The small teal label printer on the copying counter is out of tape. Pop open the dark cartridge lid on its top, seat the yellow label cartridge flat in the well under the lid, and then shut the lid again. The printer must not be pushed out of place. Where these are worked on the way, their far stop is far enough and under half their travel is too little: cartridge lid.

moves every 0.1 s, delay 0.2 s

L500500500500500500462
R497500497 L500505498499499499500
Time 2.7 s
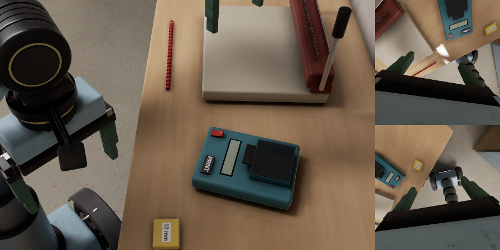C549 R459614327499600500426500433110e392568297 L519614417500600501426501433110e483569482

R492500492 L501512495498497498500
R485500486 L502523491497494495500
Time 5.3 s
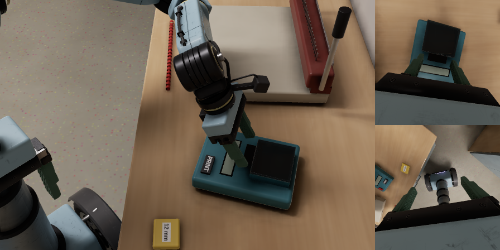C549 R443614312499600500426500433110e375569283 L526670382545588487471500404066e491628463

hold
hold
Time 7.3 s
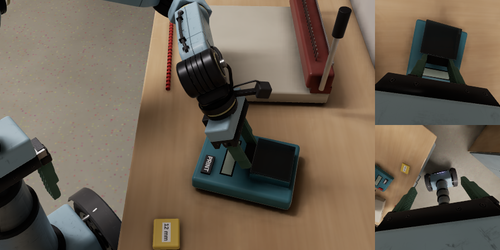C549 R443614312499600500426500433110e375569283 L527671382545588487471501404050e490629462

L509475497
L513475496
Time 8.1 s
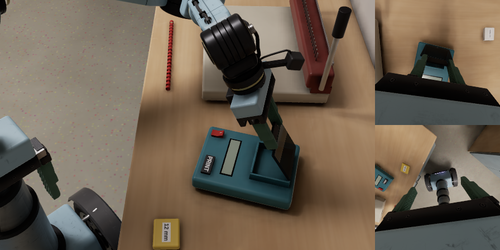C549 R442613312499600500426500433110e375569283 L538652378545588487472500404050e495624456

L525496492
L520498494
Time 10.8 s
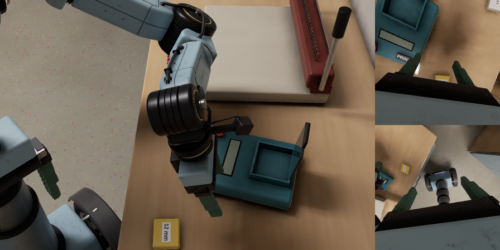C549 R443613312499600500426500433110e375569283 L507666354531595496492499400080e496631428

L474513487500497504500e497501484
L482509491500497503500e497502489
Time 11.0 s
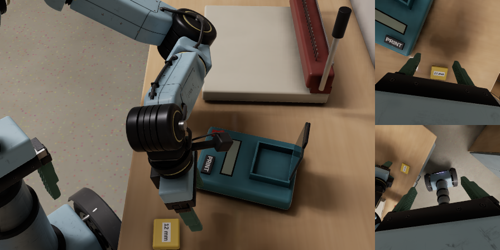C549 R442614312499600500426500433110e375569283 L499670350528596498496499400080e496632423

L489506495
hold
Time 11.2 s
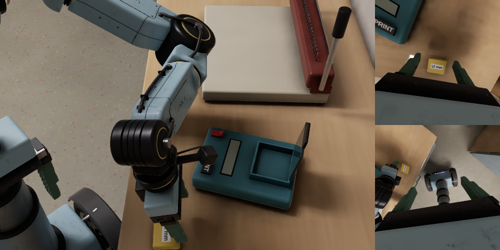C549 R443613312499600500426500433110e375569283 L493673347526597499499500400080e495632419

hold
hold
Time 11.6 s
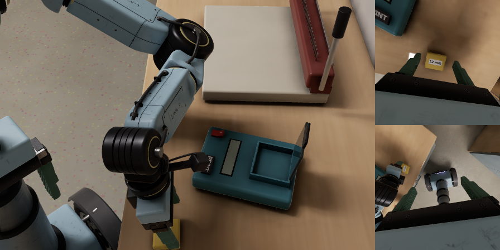C549 R442614312499600500426500433110e375569283 L490675346524597500500500400080e494633417

L504509500500500500494
L505514500
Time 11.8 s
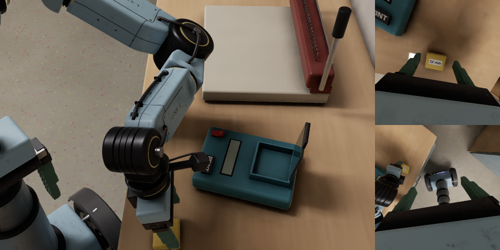C549 R442614312499600500426500433110e375569283 L490675345524597499500499400080e494633417

L505518500
L502517500
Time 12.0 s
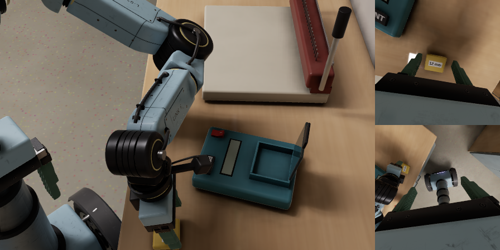C549 R442614312499600500426500433110e375569283 L491677346524597500500500400074e494633417

L501513500
L500507500
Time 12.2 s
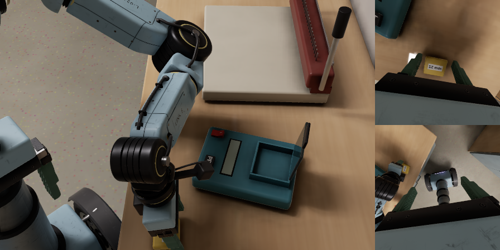C549 R443614312499600500426500433110e375569283 L492681346524597500500500400074e493634418

hold
hold
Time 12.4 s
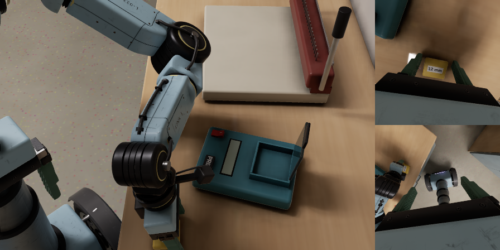C549 R443614312499600500426500433110e375569283 L492684346524597500500500400074e493635418

L500500500500500500495
hold
L500501500
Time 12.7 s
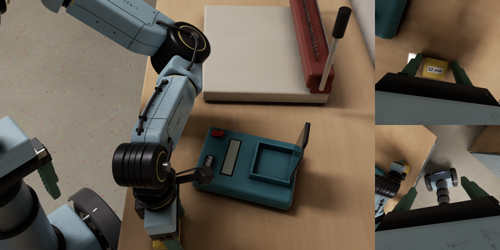C549 R443614312499600500426500433110e375569283 L492684346524597500500500400074e493635419

hold
hold
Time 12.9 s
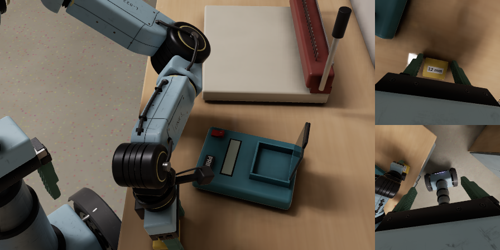C549 R443614312499600500426500433110e375569283 L492684346524597500500500400069e493635419

L500500500500499500494
hold
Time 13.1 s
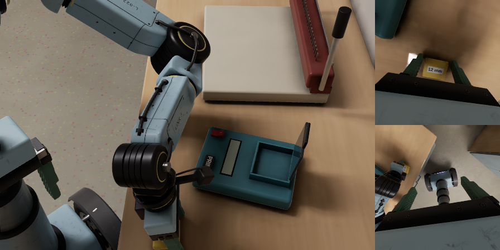C549 R443614312499600500426500433110e375569283 L492684346524597500500500400069e493636419

L500500500500500500494
hold
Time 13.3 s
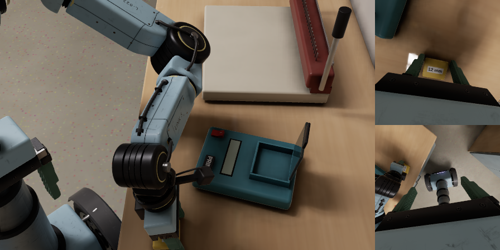C549 R443614312499600500426500433110e375569283 L492684346524597500500500400063e493636419

L500500500500500500494
hold
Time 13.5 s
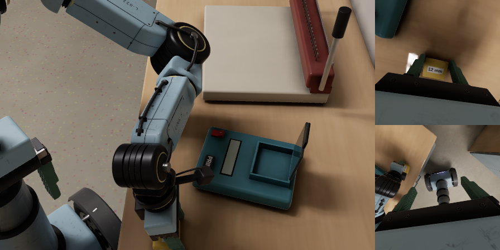C549 R443614312499600500426500433110e375569283 L492684346524597500501500400060e493636419

L500499500
L500493500
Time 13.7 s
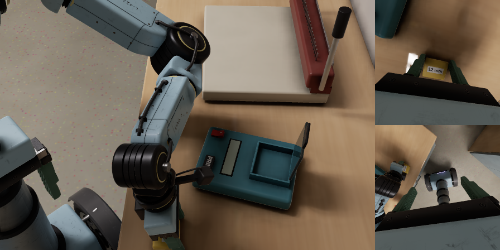C549 R443614312499600500426500433110e375569283 L492684346524597500501500400059e493636419

L501484500
L506475504500501500500
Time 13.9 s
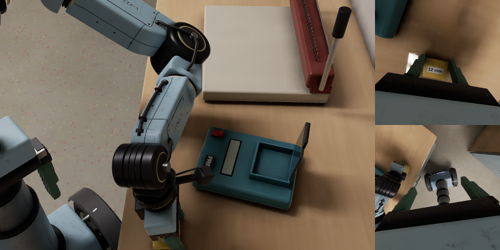C549 R443614312499600500426500433110e375569283 L492684346524597500501500400059e493636419

L513470508500503498500
L526474515500505496500
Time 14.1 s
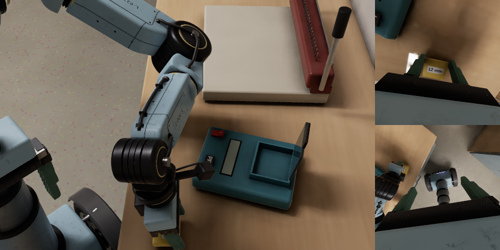C549 R443614312499600500426500433110e375569283 L492680346524597500500500400059e493635418

L538481522499506495500
L543485525499507494500e512479535
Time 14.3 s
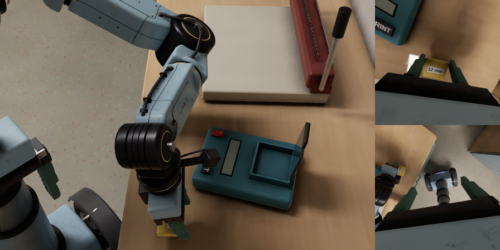C549 R443614312499600500426500433110e375569283 L496673348526596499497499400059e495632420

L544486526499507493500
L543488525499507493500
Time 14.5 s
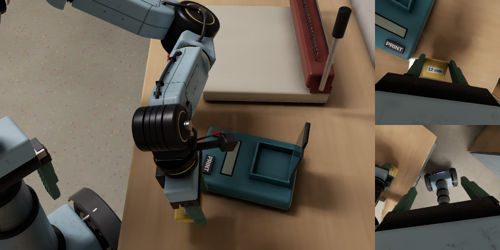C549 R443614312499600500426500433110e375569283 L505669353530595497493499400059e498628426

L543490526499507493500
L543493528499507494500
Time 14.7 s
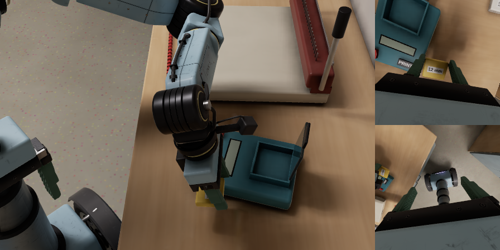C549 R442614312499600500426500433110e375569283 L515666359535594494487499401059e500623434

R500500500 L541496528499507494500
L537498525499506494500
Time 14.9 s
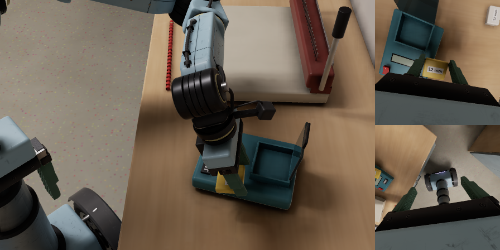C549 R443614312499600500426500433110e375569283 L524664365539592492481499402059e501620441

L531499522499505495500
L523499516500504496500
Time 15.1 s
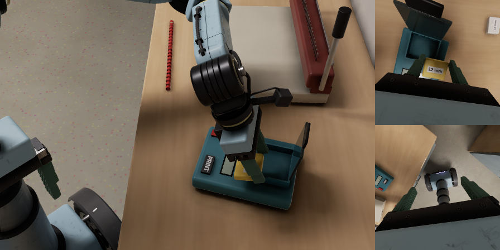C549 R443613312499600500426500433110e375569283 L533664371543590489476499403059e500617449

L515499510500502497500
L507500505
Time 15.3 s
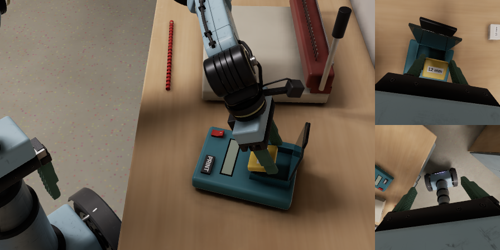C549 R442614312499600500426500433110e375569283 L539664375545588487473500404059e499615454

hold
hold
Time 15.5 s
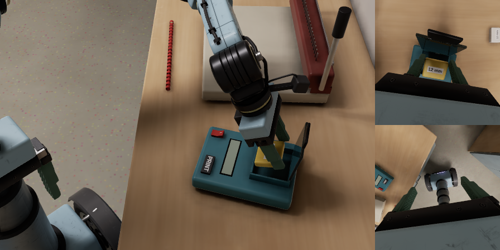C549 R443614312499600500426500433110e375569283 L542664377546587486471500404059e499613456

hold
L502504500499500499500
L504509500
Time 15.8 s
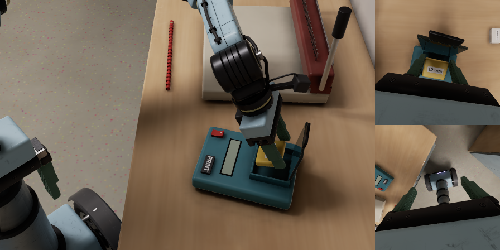C549 R442614312499600500426500433110e375569283 L542664377547587486472500404059e499613457

L505513500500501498500
L504514499500501498500
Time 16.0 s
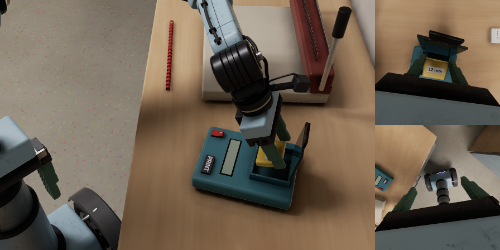C549 R442614312499600500426500433110e375569283 L542664377547587486472500404059e499614457

L502513499
L500509500
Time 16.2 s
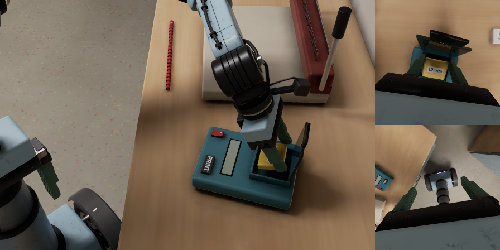C549 R442614312499600500426500433110e375569283 L544667377548587485471500404059e499614457

L500505500
hold
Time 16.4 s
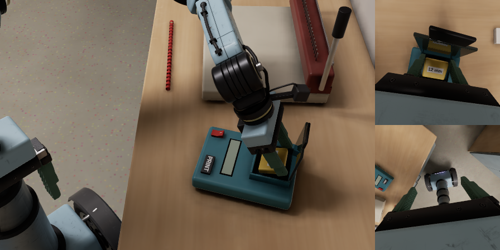C549 R443614312499600500426500433110e375569283 L544670377549586485471500404059e498616457

hold
L500501500500500500510
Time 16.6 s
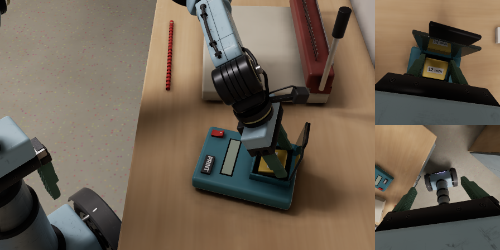C549 R442613312499600500426500433110e375569283 L544671377549586485471500404059e498616457

L500501500500500500509
hold
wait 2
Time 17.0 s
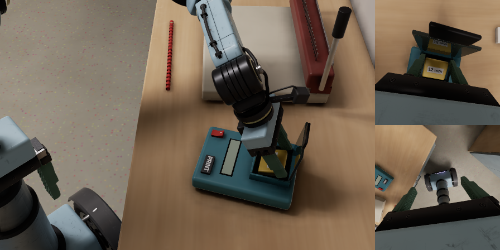C549 R442614312499600500426500433110e375569283 L544671377548586485471500404059e498616456

hold
L500500500
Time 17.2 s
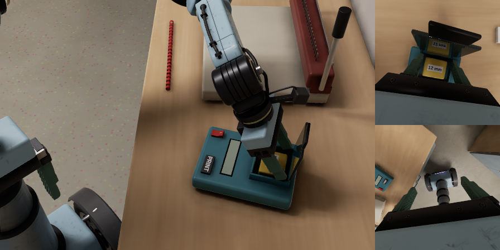C549 R442614312499600500426500433110e375569283 L544671377548586485471500404068e498616456

L500495500e501495501
L500489500e502492502
L500481500
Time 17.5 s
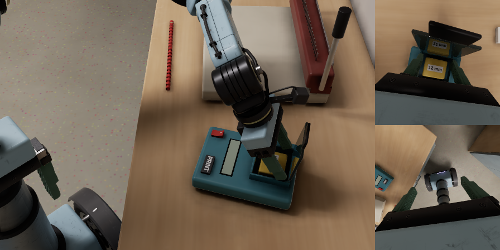C549 R442614312499600500426500433110e375569283 L544671377548586485471500404068e498616456

L498477501500500501503
L496474502500500502500
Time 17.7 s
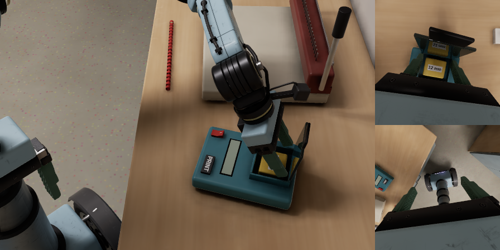C549 R442614312499600500426500433110e375569283 L544668377548586485471500404068e499614457

L494476502501499503500
L495482501
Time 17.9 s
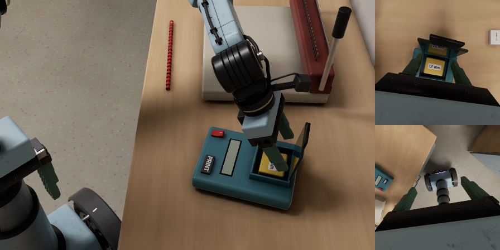C549 R442614312499600500426500433110e375570283 L543662377548587485471500404071e499613457

L497488500501500502500
L498494501
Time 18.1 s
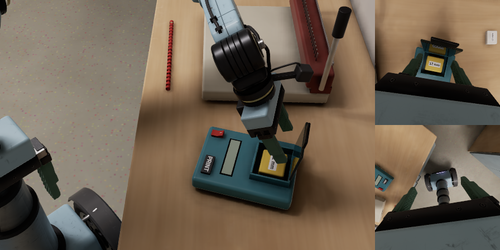C549 R442613312499600500426500433110e375569283 L542657377546588486472500404071e499611458

hold
L500500500
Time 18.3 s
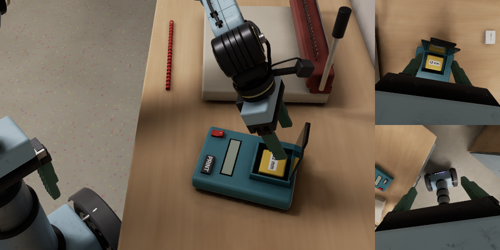C549 R442614312499600500426500433110e375569283 L542655377545588486471500404071e500610457

hold
L501499500500500500497
L503496499
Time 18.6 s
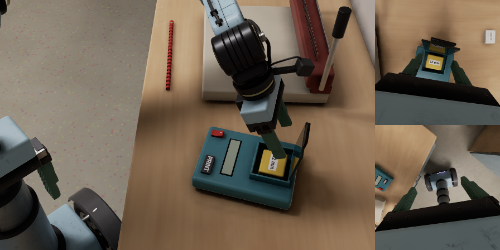C549 R442614312499600500426500433110e375570283 L541655378545588487471500404071e500610457

L505491498
L508486497
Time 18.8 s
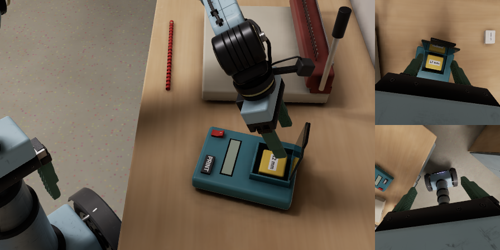C549 R442614312499600500426500433110e375570283 L542655378545588487471500404068e500610457

L511484497500500500497
L515489496
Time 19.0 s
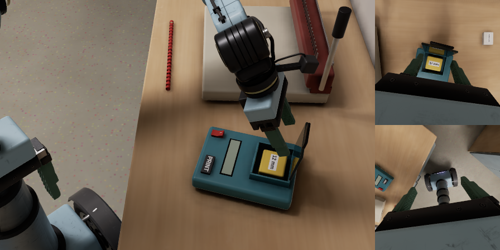C549 R442614312499600500426500433110e375570283 L543652377545588487471500404068e500610457

L517496495
L515500495
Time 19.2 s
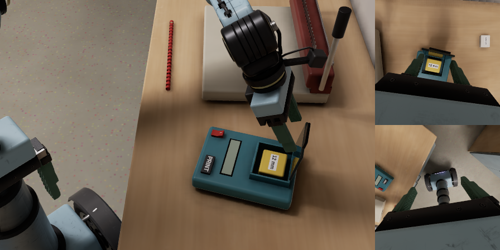C549 R442614312499600500426500433110e375569283 L546649376545588487471500404065e501609455

L510501497
L505501499
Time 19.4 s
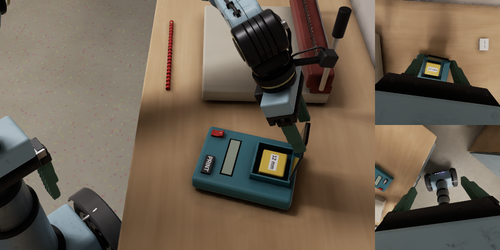C549 R443614312499600500426500433110e375569283 L550649375545588487472500404065e501609453

hold
hold
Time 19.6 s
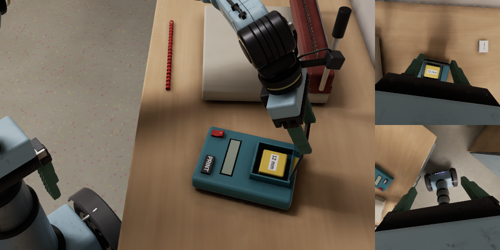C549 R443614312499600500426500433110e375569283 L551649375545588487471500404065e501610452

L500500500500500500497
hold
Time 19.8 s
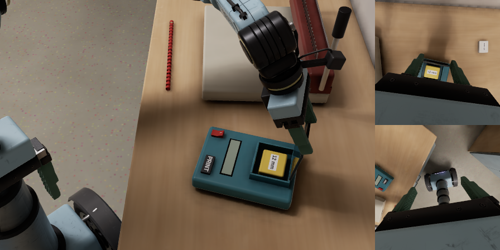C549 R442614312499600500426500433110e375569283 L552649375545588487471500404065e502610451

L500500500500500500497
hold
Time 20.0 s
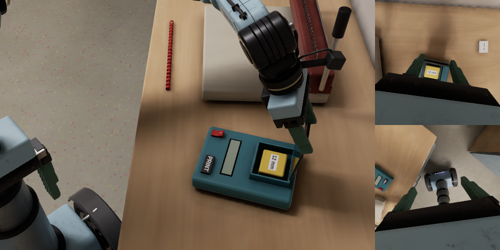C549 R442614312499600500426500433110e375569283 L552649375545588487471500404062e502610451

L500500500500500500497
hold
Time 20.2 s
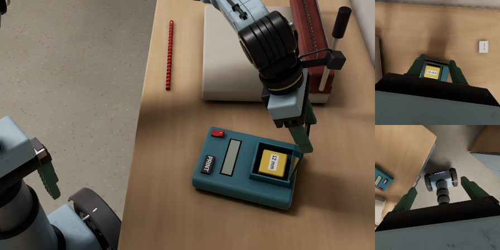C549 R442614312499600500426500433110e375570283 L552649375545588487471500404059e502610451

L500500500500500500497
hold
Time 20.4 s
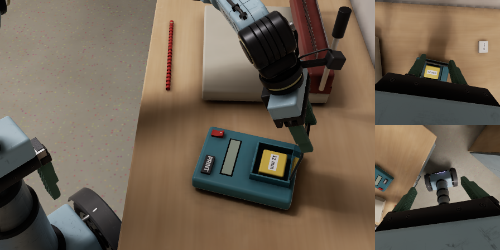C549 R442614312499600500426500433110e375570283 L552649375545588487471500404056e502610451

L500500500500500500497
hold
